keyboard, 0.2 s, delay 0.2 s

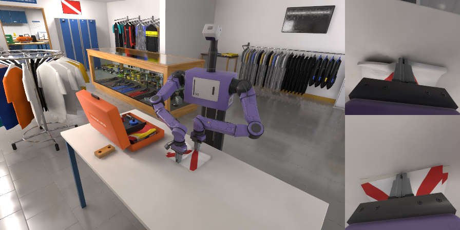R 54 762 995, 0 100 0, -70 0 72, 5. L 185 762 1125, -1 100 0, 70 0 -71, 3. Base. Camera 776, 1 41 91, 100 -2 0

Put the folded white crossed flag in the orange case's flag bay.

R> r11 x1 L> r11
